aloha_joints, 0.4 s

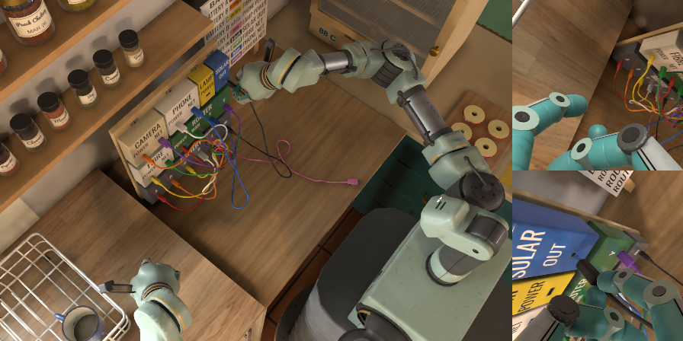R joints 95 31 -73 96 96 -108 -87, 652 -138 288, 63 3 -78, -78 -4 -63, 15, tips 0 28 102, 8 4 145, -8 3 146. L joints 81 75 -52 121 -119 95 -7, 485 338 298, 58 -27 -77, 70 -31 64, 29, tips 0 -29 102, 17 -9 146, -17 -9 146. Torso joints 385. Base. Camera 148 435 1333, 27 -36 -89, -77 -64 2
[1.422, 1.310, -0.901, 2.106, -2.085, 1.666, -0.122, 0.20, 0.000, -0.029, 0.102, 0.017, -0.009, 0.146, -0.017, -0.009, 0.146, 1.650, 0.533, -1.281, 1.673, 1.675, -1.881, -1.520, 0.10, 0.000, 0.028, 0.102, 0.008, 0.004, 0.145, -0.008, 0.003, 0.146, 0.385, 0.000, 0.000, 0.000]

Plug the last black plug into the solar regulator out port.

[1.422, 1.310, -0.901, 2.105, -2.085, 1.666, -0.122, 0.20, 0.000, -0.029, 0.102, 0.016, -0.009, 0.146, -0.017, -0.010, 0.146, 1.643, 0.515, -1.282, 1.642, 1.658, -1.874, -1.529, 0.00, 0.000, 0.028, 0.101, -0.002, 0.002, 0.141, 0.002, 0.003, 0.141, 0.385, 0.000, 0.000, 0.000]
